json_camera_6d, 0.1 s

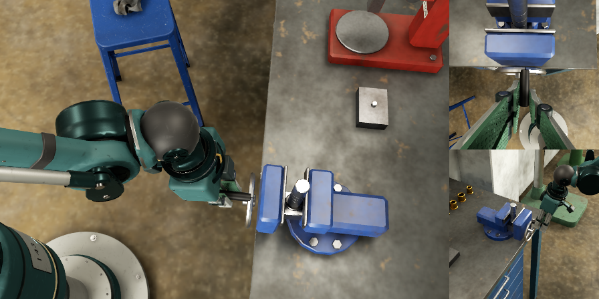R -1 91 860, 25 38 89, -11 92 -37, 16. Camera 957, -1 -39 -92
{"arm": {"position": [-0.001, 0.091, 0.860], "rotation": [0.962, 0.007, -0.274, -0.111, 0.923, -0.367], "gripper": 0.016}}

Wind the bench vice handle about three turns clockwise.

{"arm": {"position": [-0.002, 0.135, 0.874], "rotation": [0.960, 0.004, -0.281, -0.118, 0.913, -0.391], "gripper": 0.000}}
